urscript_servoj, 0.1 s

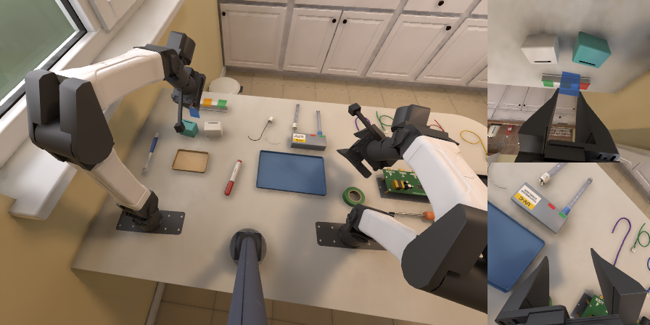R joints -16 -33 143 42 78 119, 324 -299 103, 49 7 -87, 66 -68 32, 75. L joints 15 3 105 41 95 3, 425 219 121, 53 -4 -85, 16 99 5, 34. Camera -92 5 630, 52 4 -85, 7 -100 0
servoj([-0.2724, -0.5772, 2.4943, 0.7399, 1.3673, 2.0853]) # right
rq_move(0) # right
servoj([0.2541, 0.0476, 1.8308, 0.7134, 1.6616, 0.0504]) # left
rq_move(139) # left

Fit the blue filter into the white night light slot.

servoj([0.3706, 0.1075, 1.7588, 0.7655, 1.8141, 0.2172]) # left
rq_move(150) # left
